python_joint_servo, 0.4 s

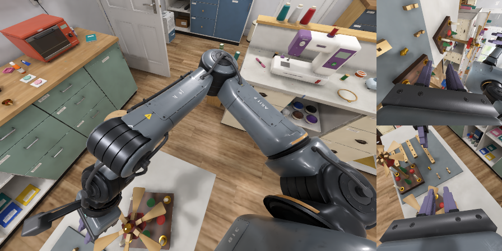R joints 98 15 -84 117 -50 1 -76, 334 178 314, -3 70 -72, 100 5 1, 23. L joints -5 117 -46 96 -25 81 -78, 263 505 202, -6 -85 -52, -5 -52 86, 36. Torso joints 442. Base. Camera 209 -47 719, 37 -35 -86, -69 -72 0
right.servo_j([1.718, 0.261, -1.468, 2.037, -0.875, 0.021, -1.328])
right.gripper.move(0.023)
left.servo_j([-0.079, 2.044, -0.803, 1.668, -0.439, 1.418, -1.358])
left.gripper.move(0.036)
torso.move(0.442)
base.move(0.000, 0.000, 0.000)

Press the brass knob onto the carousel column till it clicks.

left.servo_j([0.089, 2.090, -0.986, 1.770, -0.316, 1.269, -1.529])
